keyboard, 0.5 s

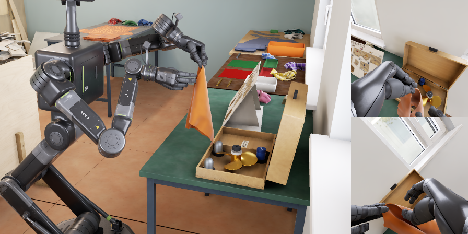R 69 399 1478, 88 18 45, 45 0 -89, 20, tips 15 30 125, 24 64 125, 6 64 125, -10 40 66, -22 39 60. L 110 364 1528, 31 77 -56, -88 0 -48, 0, tips 14 -43 126, 26 -49 125, 4 -52 126, -10 -43 56, -22 -42 51. Base. Camera 1556, 1 36 93, 100 -2 0

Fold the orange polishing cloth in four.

R> d30 f6 w13 x1
